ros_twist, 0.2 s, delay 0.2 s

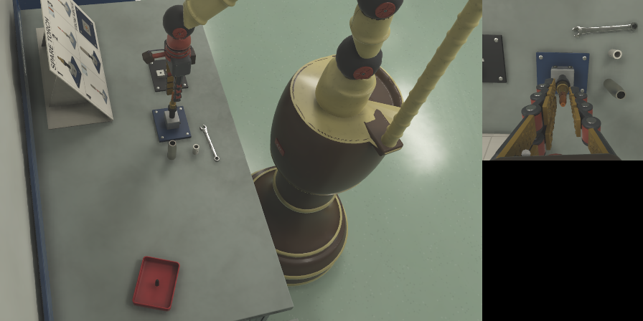R 507 -170 159, -1 1 -100, 10 99 1, 18. Base. Camera 932 759 1432, -33 -43 -84, -90 42 14

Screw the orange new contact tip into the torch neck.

twist: {linear: {x: 0.007, y: -0.014, z: -0.001}, angular: {x: 0.02, y: -0.03, z: 2.19}}
gripper: {position: 0.018}
cmd_vel: {linear: {x: 0.000, y: 0.000}, angular: {z: 0.00}}
